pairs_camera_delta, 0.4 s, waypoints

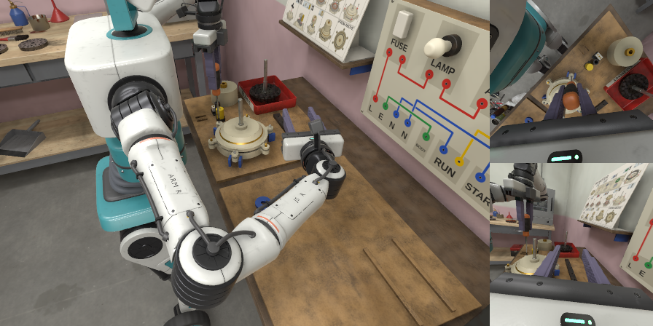R 139 -128 794, -8 -62 78, 100 -8 4, 56. L -91 -248 936, 2 74 67, 29 -65 71, 29. Base. Camera 649, -2 -74 -67

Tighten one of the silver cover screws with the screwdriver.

R: position x=+1 y=+0 z=+0 | L: position x=+1 y=-3 z=-3 rotation rx=-0.7 ry=-24.5 rz=-22.2 grip=-29 | base forward=+0 left=+0 turn_left=+0.0
